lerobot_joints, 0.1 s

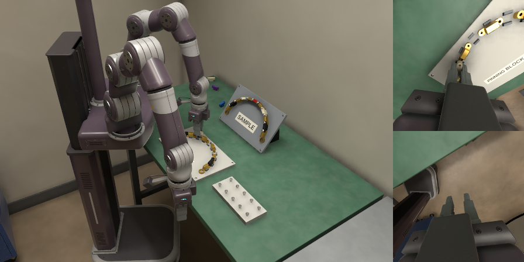R joints 57 21 25 108 0 27 -70, 249 -481 952, 0 0 -100, 22 -97 0, 26. L joints -34 20 39 105 0 17 4, 326 12 898, 0 0 -100, -49 -87 0, 10. Torso joints 745. Base. Camera 268 -1169 1753, 4 81 -59, 100 -4 1
{"right_j1.pos": 56.9, "right_j2.pos": 20.6, "right_j3.pos": 25.1, "right_j4.pos": 107.6, "right_j5.pos": -0.3, "right_j6.pos": 26.7, "right_j7.pos": -69.7, "right_grip.pos": 27, "left_j1.pos": -33.6, "left_j2.pos": 19.9, "left_j3.pos": 38.6, "left_j4.pos": 104.6, "left_j5.pos": -0.1, "left_j6.pos": 17.1, "left_j7.pos": 4.4, "left_grip.pos": 11, "t1.pos": 744.6, "forward.pos": 0.0, "left.pos": 0.0, "turn_left.pos": 0.0}

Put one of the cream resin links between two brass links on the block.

{"right_j1.pos": 56.9, "right_j2.pos": 20.6, "right_j3.pos": 25.1, "right_j4.pos": 107.5, "right_j5.pos": -0.3, "right_j6.pos": 26.7, "right_j7.pos": -69.7, "right_grip.pos": 27, "left_j1.pos": -34.0, "left_j2.pos": 20.4, "left_j3.pos": 38.6, "left_j4.pos": 104.2, "left_j5.pos": -0.2, "left_j6.pos": 17.0, "left_j7.pos": 4.8, "left_grip.pos": 0, "t1.pos": 744.6, "forward.pos": 0.0, "left.pos": 0.0, "turn_left.pos": 0.0}
